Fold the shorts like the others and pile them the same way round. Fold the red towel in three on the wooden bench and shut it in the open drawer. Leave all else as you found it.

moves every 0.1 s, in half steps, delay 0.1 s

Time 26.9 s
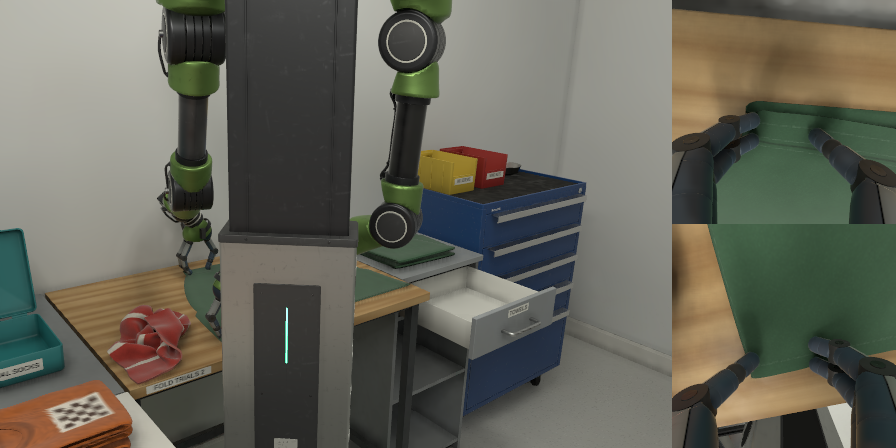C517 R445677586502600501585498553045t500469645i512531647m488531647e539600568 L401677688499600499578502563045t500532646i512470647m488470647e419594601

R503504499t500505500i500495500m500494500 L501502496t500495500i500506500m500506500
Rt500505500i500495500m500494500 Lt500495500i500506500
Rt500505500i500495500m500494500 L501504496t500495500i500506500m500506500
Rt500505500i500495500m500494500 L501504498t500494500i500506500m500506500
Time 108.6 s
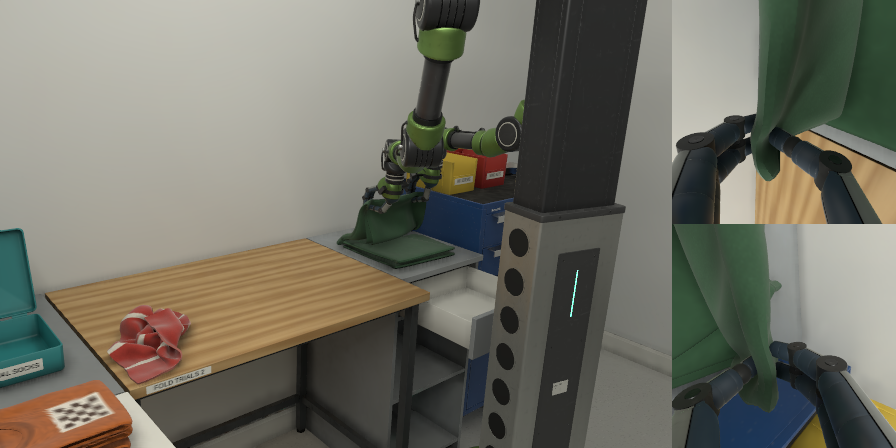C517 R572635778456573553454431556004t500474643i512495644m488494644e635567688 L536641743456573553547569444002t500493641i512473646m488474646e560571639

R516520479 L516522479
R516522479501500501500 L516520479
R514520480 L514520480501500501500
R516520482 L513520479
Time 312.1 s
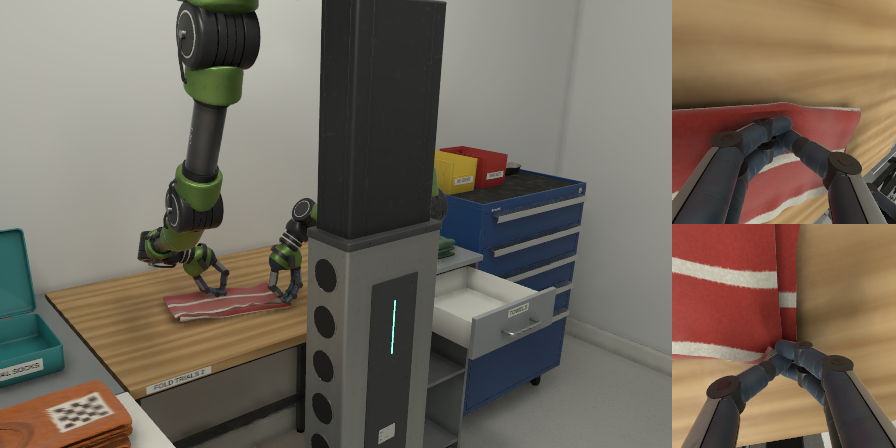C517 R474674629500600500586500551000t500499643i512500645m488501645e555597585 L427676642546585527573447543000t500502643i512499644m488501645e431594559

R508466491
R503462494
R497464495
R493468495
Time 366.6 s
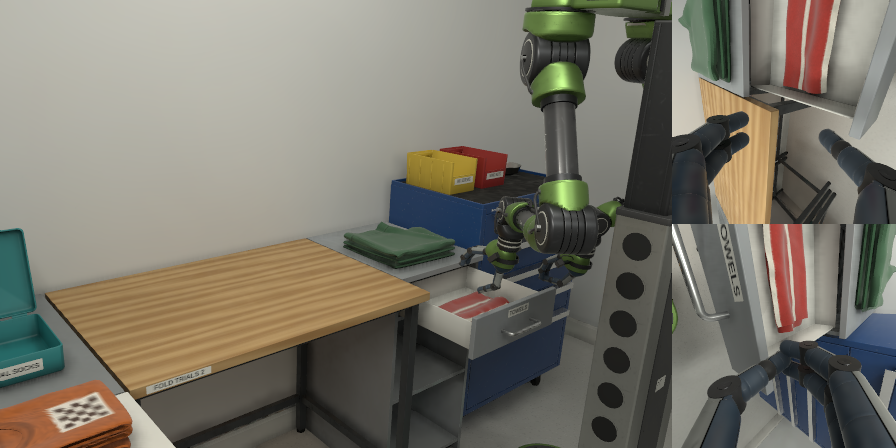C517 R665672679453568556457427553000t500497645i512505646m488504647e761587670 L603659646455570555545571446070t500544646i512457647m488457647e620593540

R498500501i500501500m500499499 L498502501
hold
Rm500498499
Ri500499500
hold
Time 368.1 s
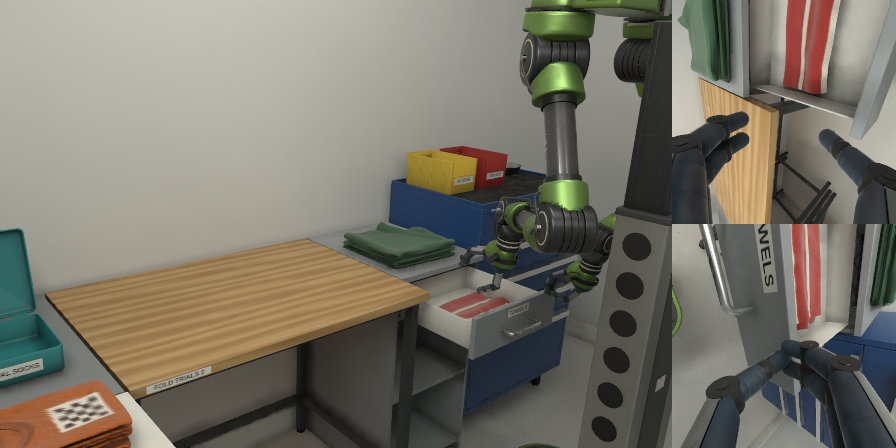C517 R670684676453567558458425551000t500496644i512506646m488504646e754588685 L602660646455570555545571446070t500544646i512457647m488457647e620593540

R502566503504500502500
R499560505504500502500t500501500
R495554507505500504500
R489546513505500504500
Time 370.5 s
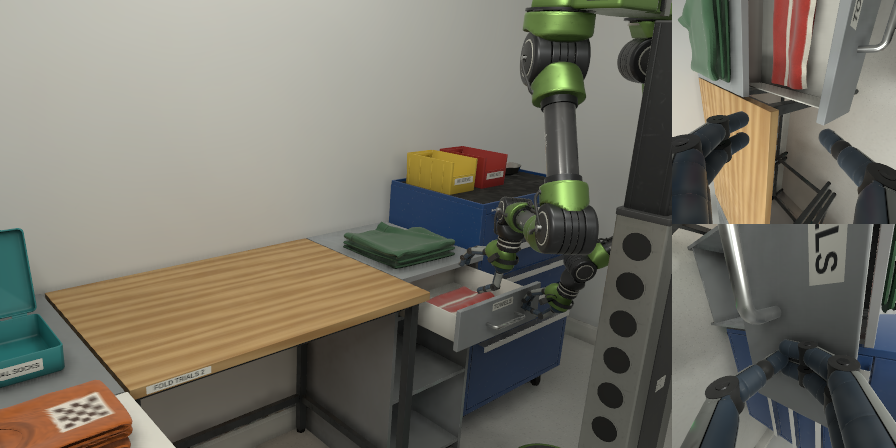C517 R657702692446555564465416542000t500495645i512504645m488503646e743598654 L602660646455570555545571446070t500544646i512457647m488457647e620593540

R470502536506500503500
R471502538505500504500
R471502538505502504500t500501499
R471502538505502504500
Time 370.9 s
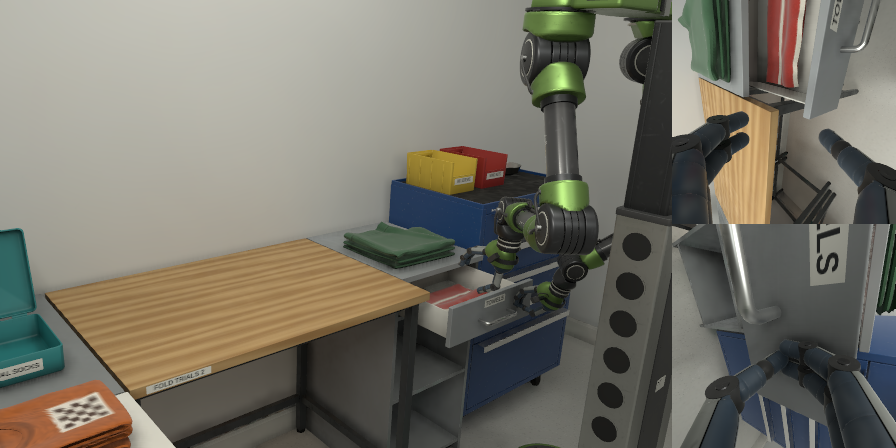C517 R652702698445551566467414539000t500495645i512504645m488503646e738600650 L602660646455570555545571446070t500544646i512457647m488457647e620593540

R471502538505500504500
R469502539505500504500m500501500
R469502539505500504500
R469502539505500504500
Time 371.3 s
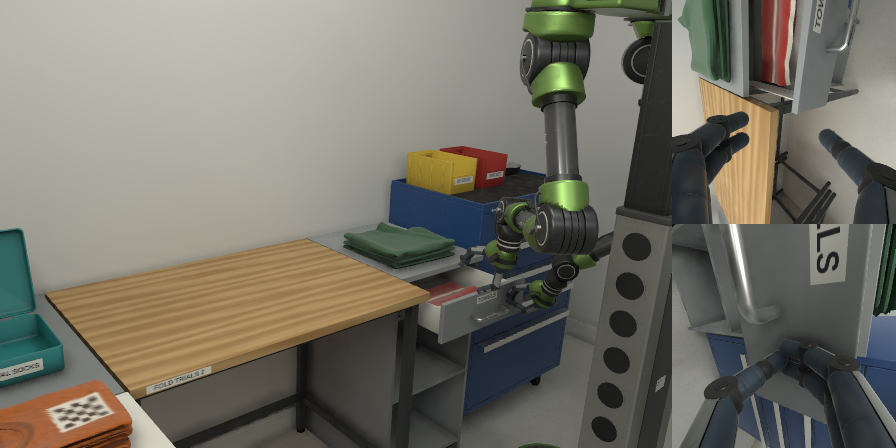C517 R648702704444548567469412537000t500495644i512504645m488503646e732602649 L602660646455570555545571446070t500544646i512457647m488457647e620593540

R469502539505500504500
R469500539505500504500
R470500536505502504500
R470500536505502504500
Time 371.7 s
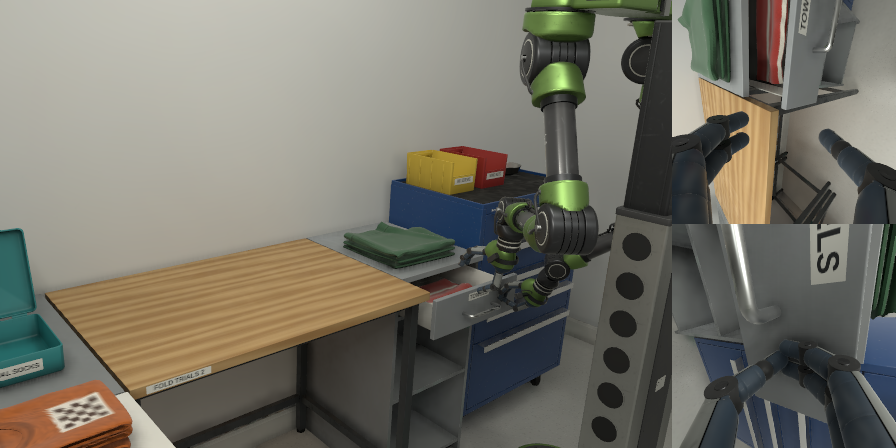C517 R643702710443545569472411535000t500495644i512504645m488503646e727604649 L602660646455570555545571446070t500544646i512457647m488457647e620593540

R470502536505500504500
R470502536505500504500
R470502536505500504500
R472500535505500504500
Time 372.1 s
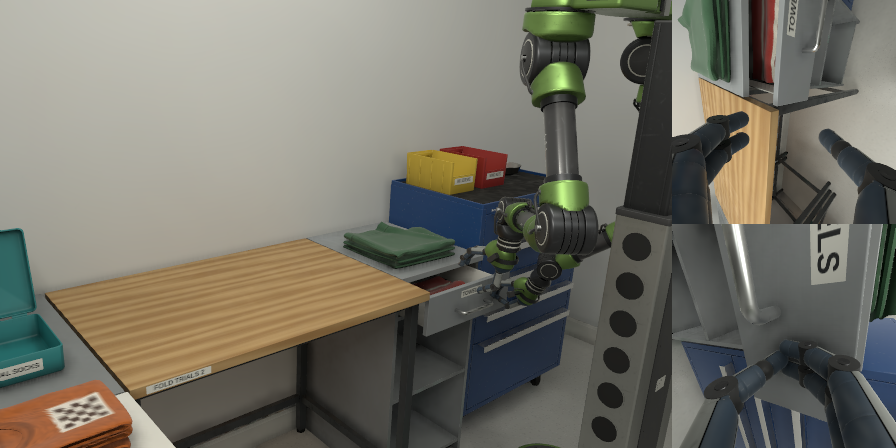C517 R639702715442542570474409533000t500495644i512504645m488503646e722605650 L602660646455570555545571446070t500544646i512457647m488457647e620593540

R473500534504500502500
R473500534504500502500
R474500531504500502500
R474500531505500504500
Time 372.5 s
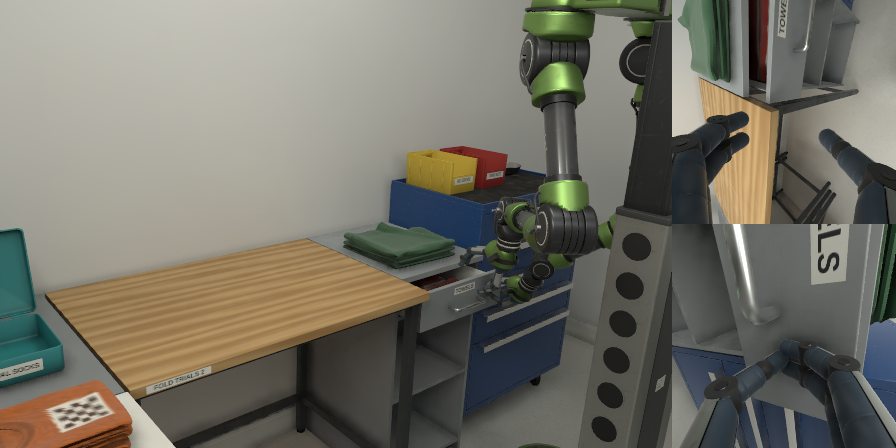C517 R634702721441539571475408530000t500495644i512504645m488503646e716606653 L602660646455570555545571446070t500544646i512457647m488457647e620593540

R476500530
R478500529504500502500
R478500526504500502500
R480500525
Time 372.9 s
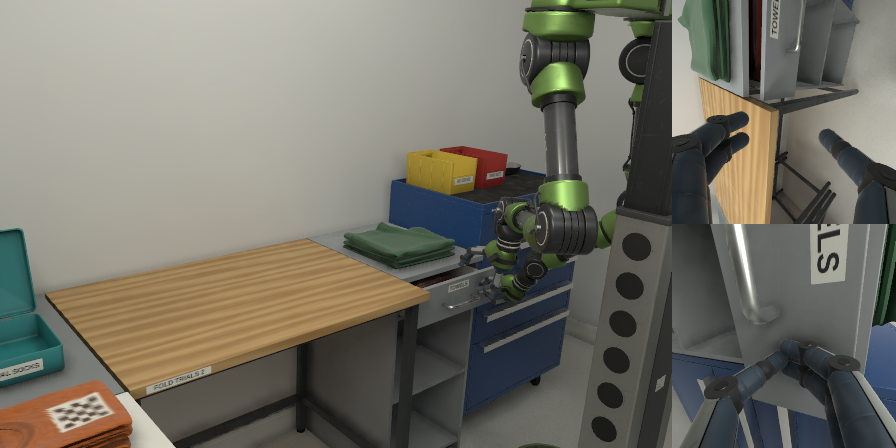C517 R630703725440536571477407528000t500495644i512504645m488503646e711607655 L602660646455570555545571446070t500544646i512457647m488457647e620593540

R479500524504502502500
R481500523
hold
R492500509501500502500
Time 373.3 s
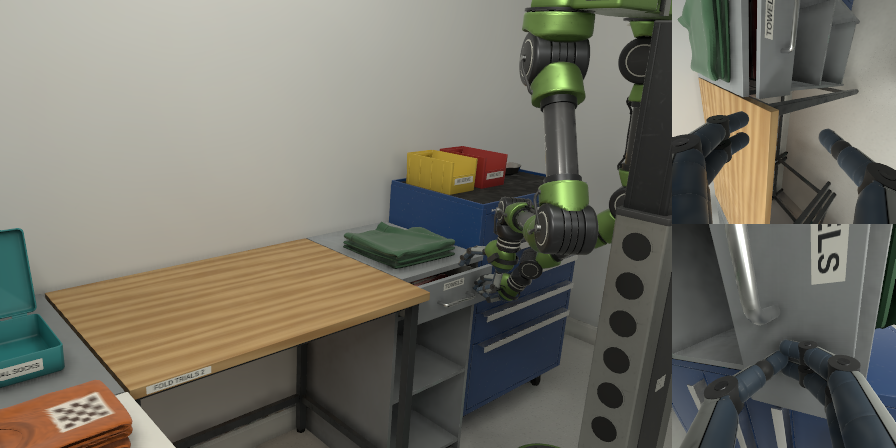C517 R627703729440534572478406527000t500495644i512504645m488503646e708607658 L602660646455570555545571446070t500544646i512457647m488457647e620593540

hold
hold
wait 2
R497500502
R494500506
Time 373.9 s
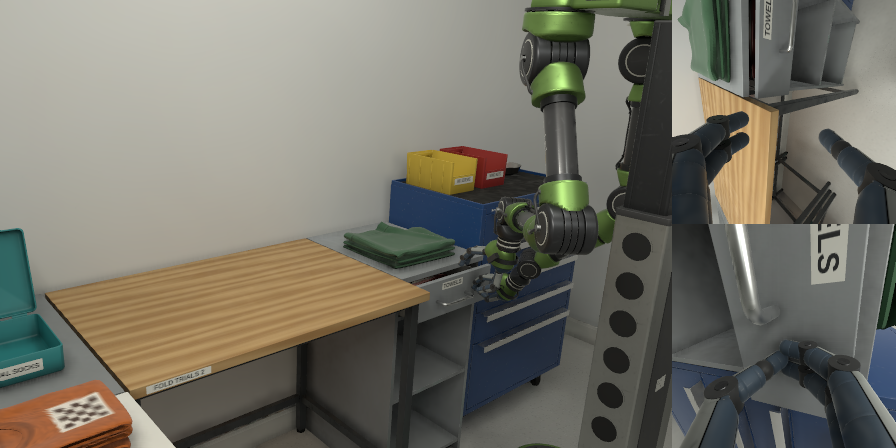C517 R627703729440534573478406526000t500495644i512504645m488503646e707607658 L602660646455570555545571446070t500544646i512457647m488457647e620593540

R493502508501500502500
R492502509
R492502509503500501500
R492500509503500501500
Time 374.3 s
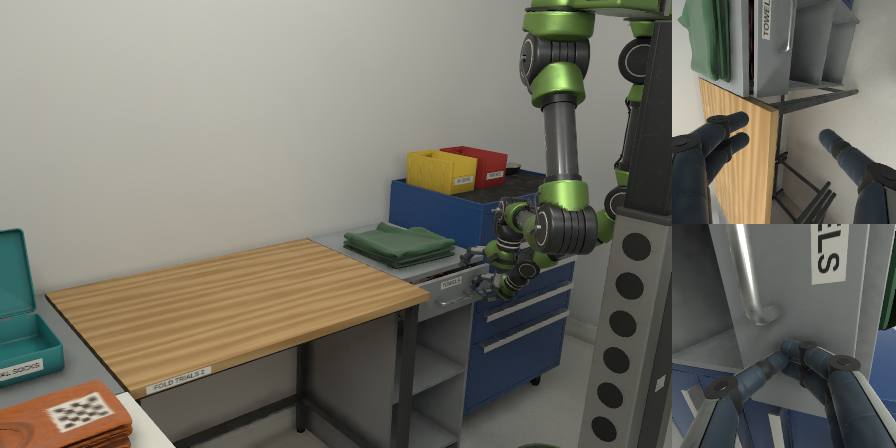C517 R626703730440533573479406526000t500495644i512504645m488503646e706607659 L602660646455570555545571446070t500544646i512457647m488457647e620593540

R492500509
R492500509501500502500
R492502509502500503500
R492502509
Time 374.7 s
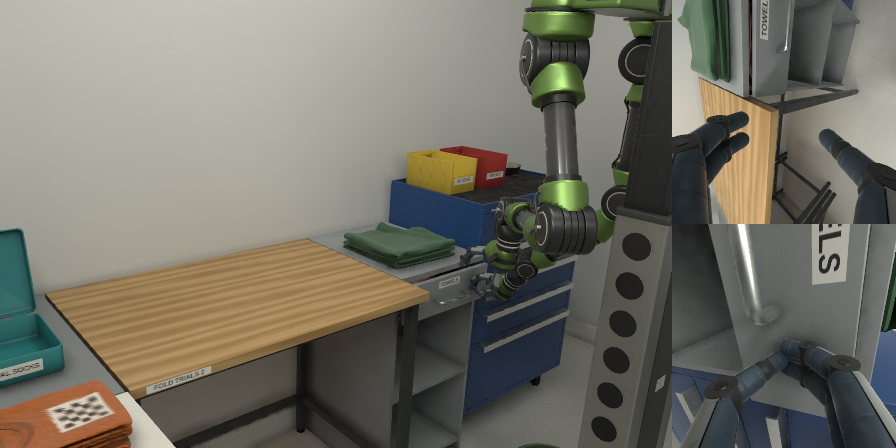C517 R624703732440532573480405524000t500495644i512504645m488503646e704607660 L602660646455570555545571446070t500544646i512457647m488457647e620593540

R492502509
R492500509503500501500
R492500509
R492500509
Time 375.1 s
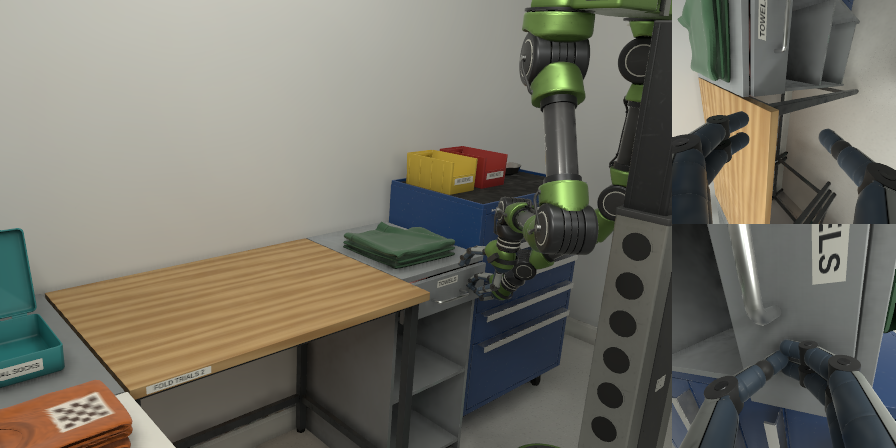C517 R623703733439530574481405523000t500495644i512505645m488503646e702607662 L602660646455570555545571446070t500544646i512457647m488457647e620593540

R492500509501500502500
R492500509
R492502509
R492500509
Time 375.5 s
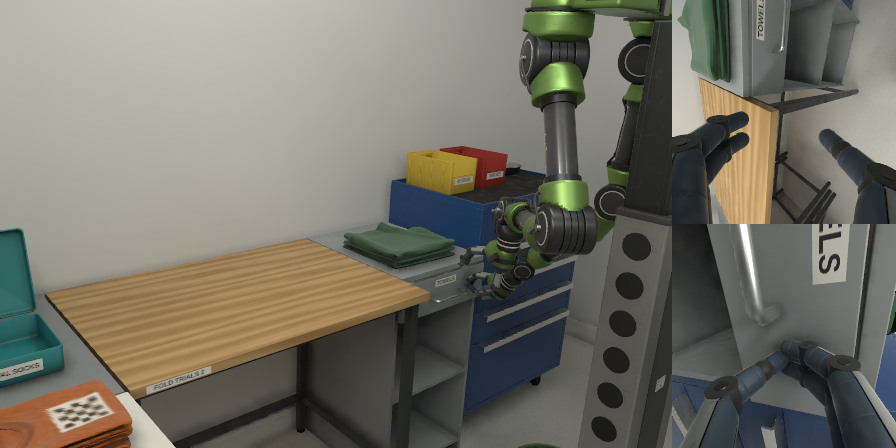C517 R622703735439529574481404523000t500495644i512505645m488503646e700607663 L602660646455570555545571446070t500544646i512457647m488457647e620593540

R492500509
R492500509
R492500509
R492500509
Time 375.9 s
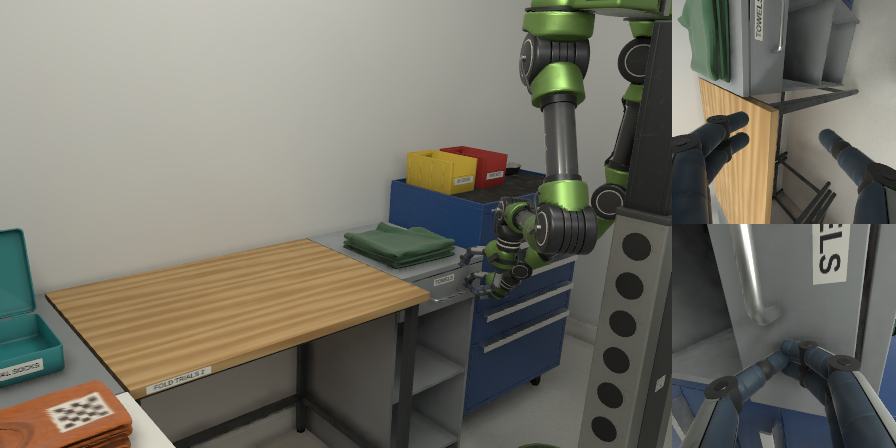C517 R621703736439529574481404523000t500495644i512504645m488503645e699607664 L602660646455570555545571446070t500544646i512457647m488457647e620593540

R491500512
R487502514
R500500500
hold
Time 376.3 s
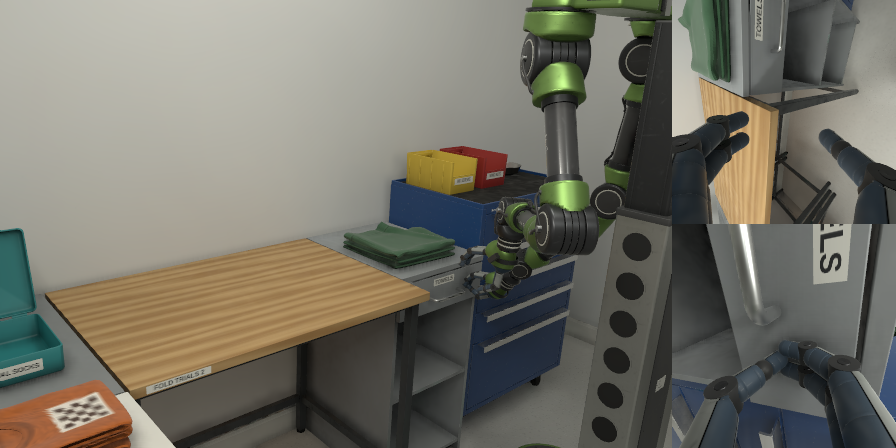C517 R621703736439529574481404523000t500495644i512503644m488502645e698607665 L602660645455570555545571446070t500544646i512457647m488457647e620593540

hold
hold
hold
hold
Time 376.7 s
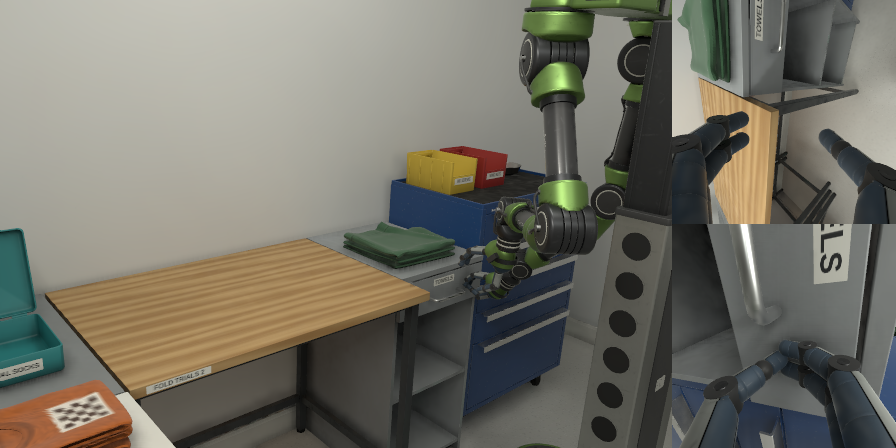C517 R621703736439530574481404523000t500495644i512504645m488503645e699607664 L602660646455570555545571446070t500544646i512457647m488457647e620593540

R509498488t500500499i500503501m500502501
R522496474497500499500t500489502i500512503m500513503
R534496459496500498500t500475503i500524503m500525503
R542492453495500496500t500465502i500535501m500535501
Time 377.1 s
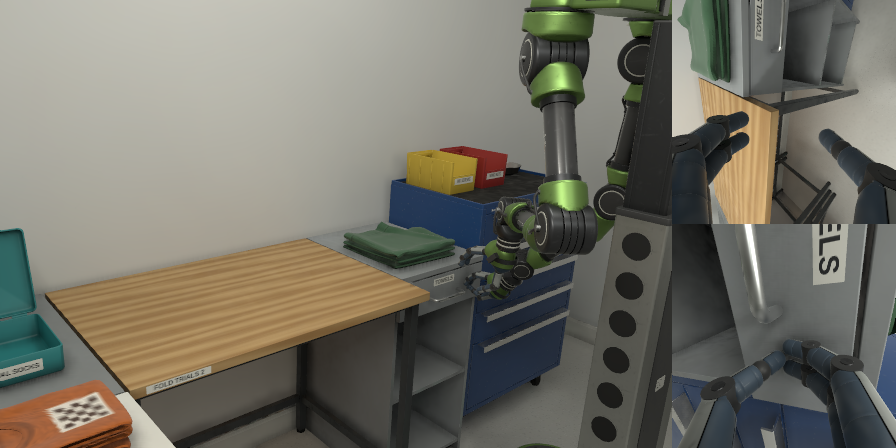C517 R623703733439531573481405524013t500485646i512514647m488514648e703607661 L602660646455571555545571446070t500544646i512457647m488457647e620593540

R544486449495498496500t500473500m500526500
R546482448494500494500t500482498i500518498m500520498
R547476450492500493500
R547470450491500492500m500505499
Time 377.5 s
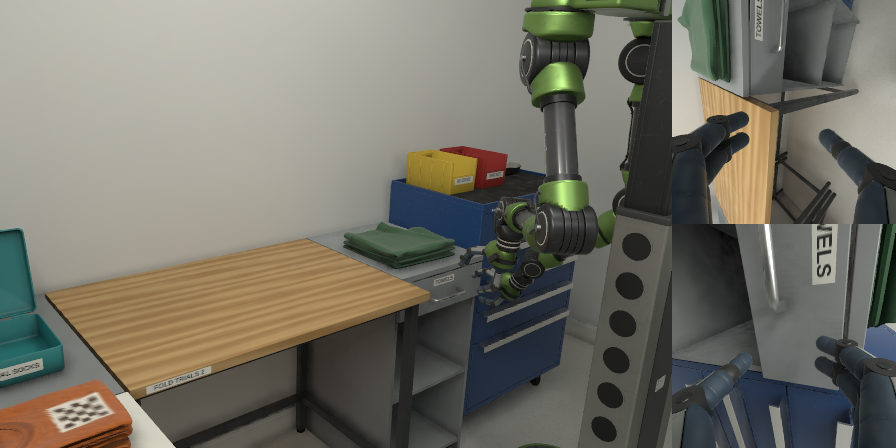C517 R630701726440534572478406526067t500457646i512541647m488541647e710607656 L602660646455570555545571446070t500544646i512457647m488457647e620593540

R548460451488500491500t500499500i500501500
R548450451488500491500
R549440453488500491500t500501500
R549434453487500489500
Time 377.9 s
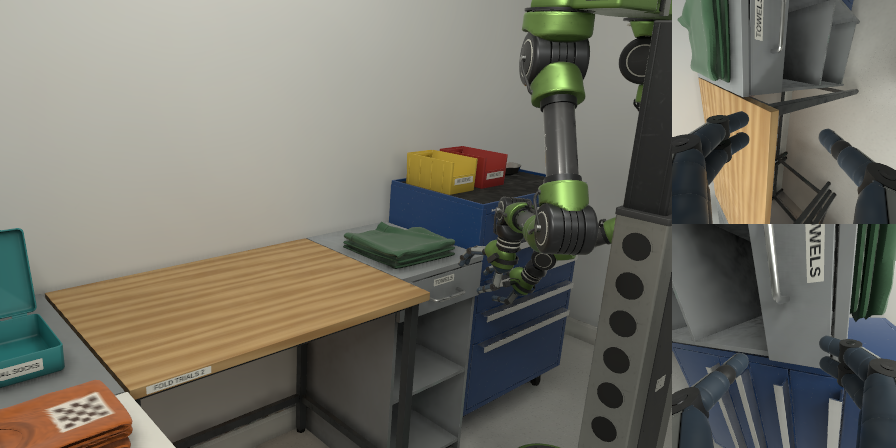C517 R639693717443543569472410533071t500455645i512543646m488543647e725604647 L602660646455570555545571446070t500544646i512457647m488457647e620593540

R547430457487500489500
R543430459487498489500
R542432462487500489500
R539436464487500489500
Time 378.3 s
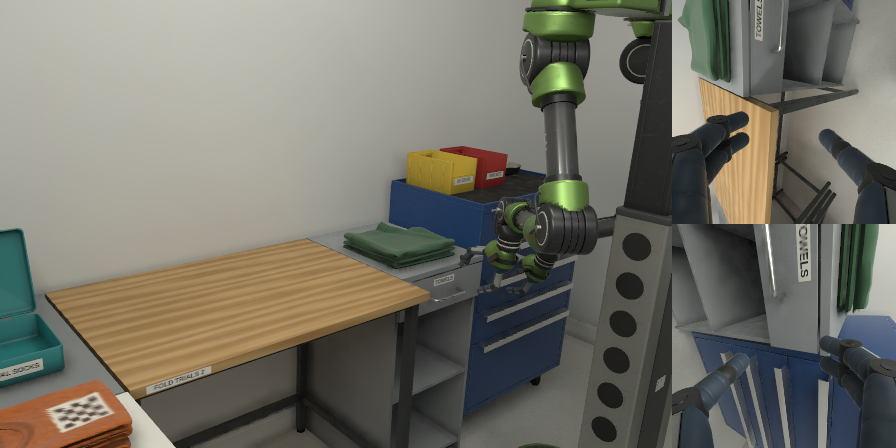C517 R645684711445551566467414539070t500456645i512543646m488543647e734600642 L602660646455570555545571446070t500544646i512457647m488457647e620593540

R536438466487500489500
R532438468487500489500
R530440471488500491500
R529442474488500491500
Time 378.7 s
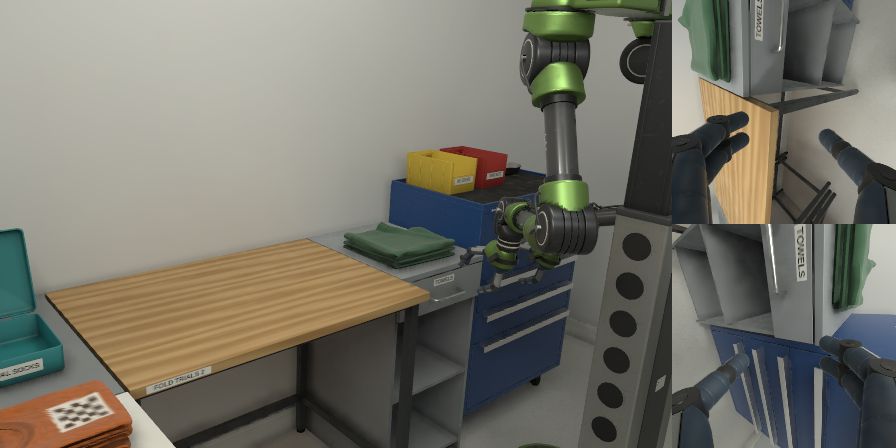C517 R652672705449560561461420546070t500456645i512543646m488543647e743595637 L602660646455570555545571446070t500544646i512457647m488457647e620593540

R526446478488500491500
R521452481491500492500
R513466486
R508482493496500498500
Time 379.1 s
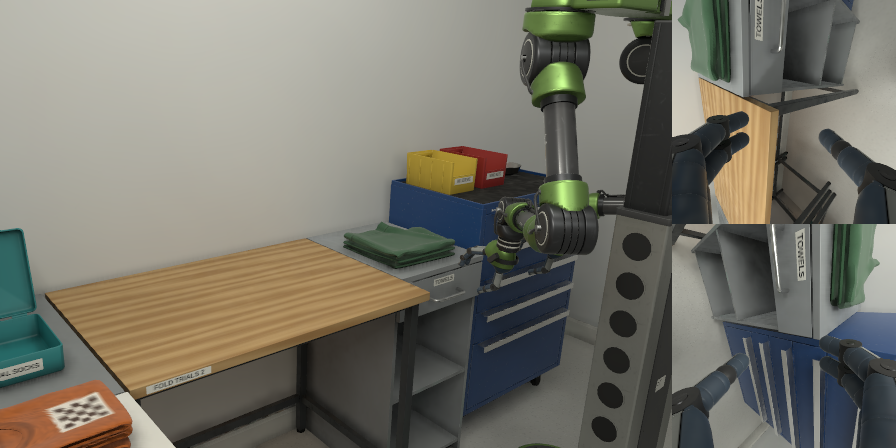C517 R656664701452566558458425551070t500456645i512543646m488543647e746593635 L602660646455570555545571446070t500544646i512457647m488457647e620593540

hold
hold
R500500500
hold
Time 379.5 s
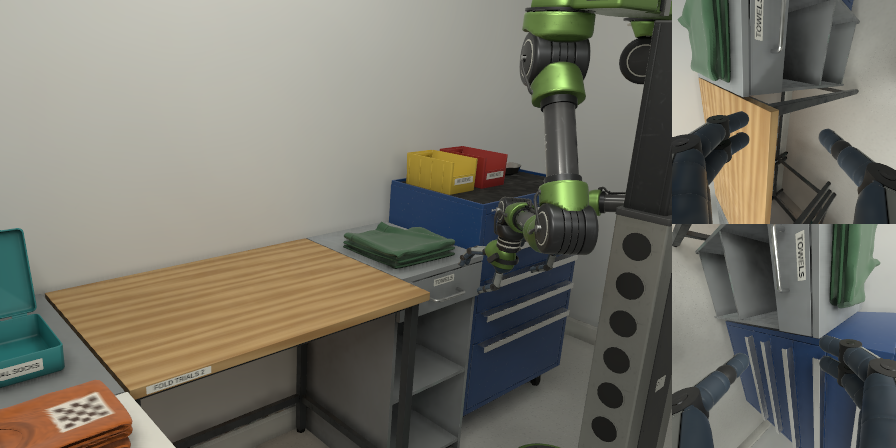C517 R656664701452567557458425551070t500456645i512543646m488543647e746593634 L602660646455570555545571446070t500544646i512457647m488457647e620593540

hold
hold
hold
hold
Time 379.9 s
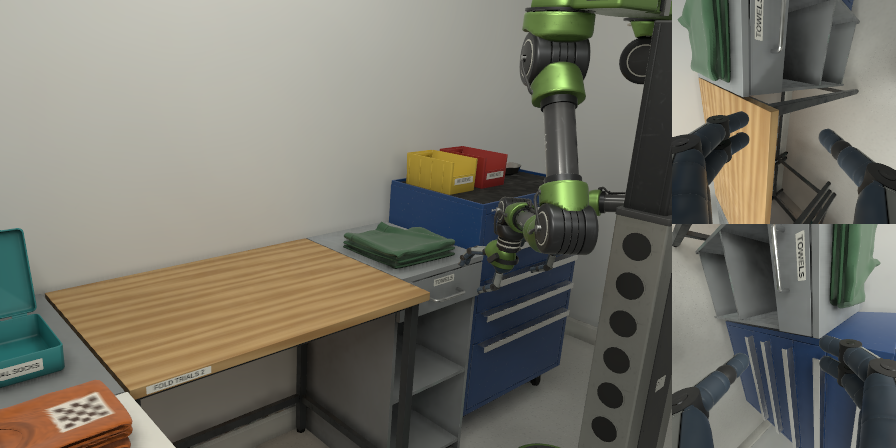C517 R656664701452567557458425551070t500456645i512543646m488543647e746593634 L602660646455570555545571446070t500544646i512457647m488457647e620593540

hold
hold
hold
hold
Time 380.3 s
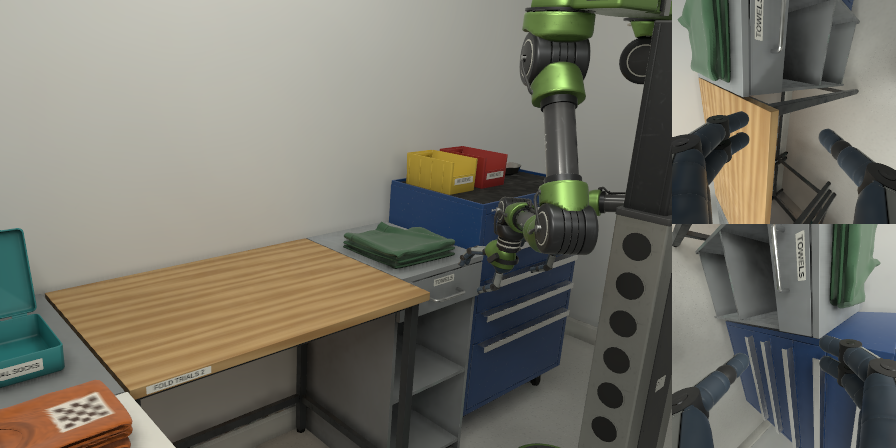C517 R656664701452567557458425551070t500456645i512543646m488543647e746593634 L602660646455570555545571446070t500544646i512457647m488457647e620593540

done
